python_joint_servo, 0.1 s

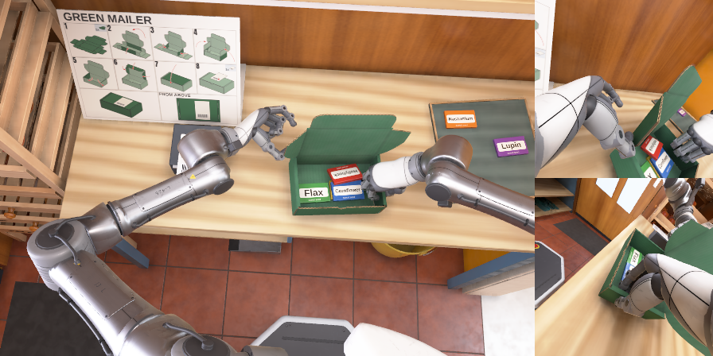R joints 44 48 -64 111 78 -53 -32, 522 -95 47, 0 0 -100, -5 100 0, 4, tips 16 38 134, 25 57 134, 6 58 135, -11 59 131. L joints 35 58 -60 107 66 -10 64, 619 127 135, -10 -86 -50, -99 12 0, 36, tips 13 -14 124, 16 -85 125, 7 -47 80, -11 -43 71. Torso joints 818. Base. Camera 128 144 1246, 33 3 -94, 7 -100 -1
right.servo_j([0.768, 0.834, -1.117, 1.936, 1.365, -0.922, -0.563])
right.gripper.move(0.004)
right.move_thumb(0.016, 0.038, 0.134)
right.move_index(0.025, 0.057, 0.134)
right.move_middle(0.006, 0.058, 0.135)
right.move_ring(-0.011, 0.059, 0.131)
left.servo_j([0.610, 1.005, -1.054, 1.874, 1.146, -0.181, 1.112])
left.gripper.move(0.036)
left.move_thumb(0.013, -0.014, 0.124)
left.move_index(0.016, -0.085, 0.125)
left.move_middle(0.007, -0.047, 0.080)
left.move_ring(-0.011, -0.043, 0.071)
torso.move(0.818)
base.move(0.000, 0.000, 0.000)

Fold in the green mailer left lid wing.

right.servo_j([0.766, 0.829, -1.120, 1.932, 1.360, -0.920, -0.558])
right.gripper.move(0.000)
right.move_thumb(0.021, 0.074, 0.117)
right.move_index(0.021, 0.044, 0.128)
right.move_middle(0.006, 0.047, 0.130)
right.move_ring(-0.011, 0.055, 0.129)
left.servo_j([0.598, 0.983, -1.030, 1.877, 1.124, -0.192, 1.130])
left.gripper.move(0.034)
left.move_thumb(0.014, -0.016, 0.124)
left.move_index(0.017, -0.085, 0.126)
left.move_middle(0.007, -0.047, 0.079)
left.move_ring(-0.011, -0.043, 0.070)
